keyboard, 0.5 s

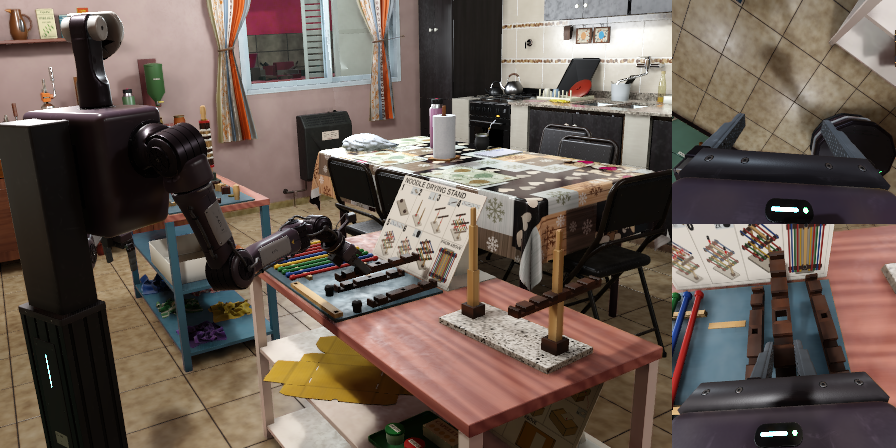R 44 637 1754, 59 73 35, 50 1 -87, 27. L -743 660 1984, 0 99 15, 83 9 -55, 110. Base. Camera 725, -1 27 96, 100 5 0

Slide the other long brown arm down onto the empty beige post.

R> d76 r79 s40 i5 q3 l5 x27
